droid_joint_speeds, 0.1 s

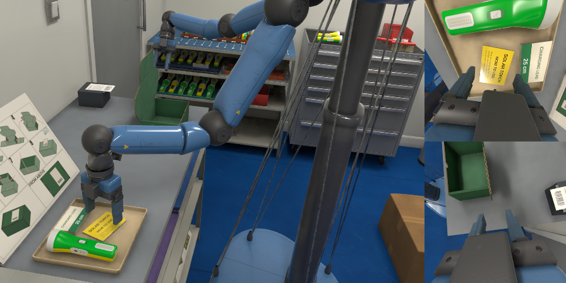R joints 14 54 37 33 -104 -115, 676 -243 188, -8 57 -82, 96 25 8, 44. L joints 46 23 77 0 -100 38, 420 572 54, 0 0 -100, 100 -9 0, 83. Torso joints 737. Base. Camera -105 1257 744, 28 -83 -48, -93 -36 7

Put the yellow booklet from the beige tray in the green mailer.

[0.00, -0.02, 0.04, 0.00, -0.02, 0.01, 0.53, 0.00, -0.01, 0.00, 0.00, 0.01, 0.00, 0.12, 0.000, 0.000, 0.000, 0.00]
